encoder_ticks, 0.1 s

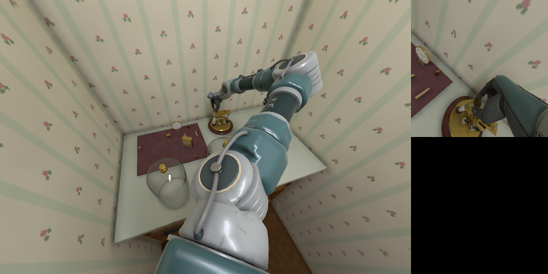R joints 64 114 -102 77 107 -21 4, 225 -758 169, 1 -1 -100, 71 -70 1, 8, tips 16 31 124, 15 64 125, 7 45 63, -10 43 56, -22 42 51. Torso joints 819. Base. Head -73 49. Camera 73 -82 698, 20 -63 -75, -95 -30 0
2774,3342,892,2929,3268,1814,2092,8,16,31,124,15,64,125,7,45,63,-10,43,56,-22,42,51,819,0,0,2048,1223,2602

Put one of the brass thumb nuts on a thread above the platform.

2796,3335,870,2917,3289,1818,2069,0,16,46,119,18,49,121,7,44,63,-10,44,56,-21,41,51,819,0,0,2048,1223,2602
